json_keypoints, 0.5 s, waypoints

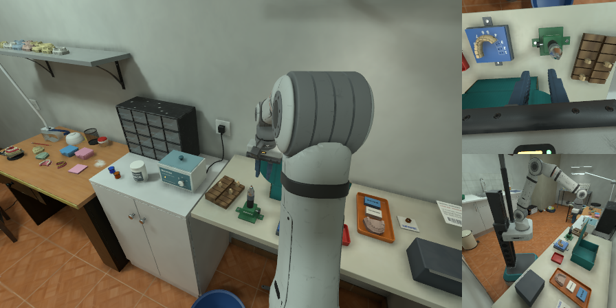R 529 -165 210, 0 -1 -100, 65 76 -1, 26. Base. Camera 7 123 692, 79 -26 -56, -31 -95 0
{"arm": {"points": [528.9, -163.7, 329.5, 513.8, -182.0, 209.7, 543.7, -147.2, 209.4]}, "base": [0.0, 0.0, 0.000]}

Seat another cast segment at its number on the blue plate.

{"arm": {"points": [580.3, -144.4, 327.2, 581.2, -167.9, 207.3, 579.7, -122.0, 207.1]}, "base": [0.4, 0.0, 0.000]}
